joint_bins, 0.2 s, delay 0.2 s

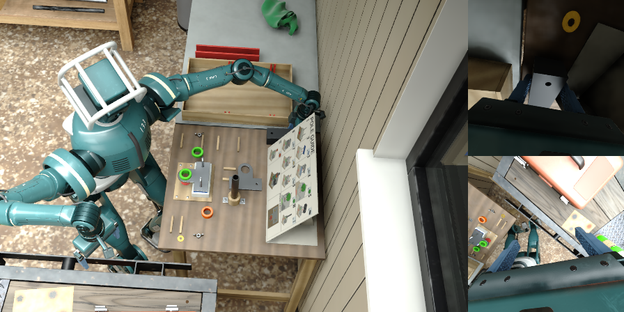R joints -5 127 33 102 -47 103 -150, 342 -337 411, 0 0 -100, 0 -100 0, 110. L joints 88 66 -116 45 -59 86 -170, 411 580 40, -16 -28 -95, 61 -78 13, 56. Torso joints 391. Base. Camera 980 -611 1871, -31 44 -84, 78 62 4

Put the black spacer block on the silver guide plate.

128 128 128 128 128 128 128 255 133 129 129 127 125 134 128 96 128 128 128 128
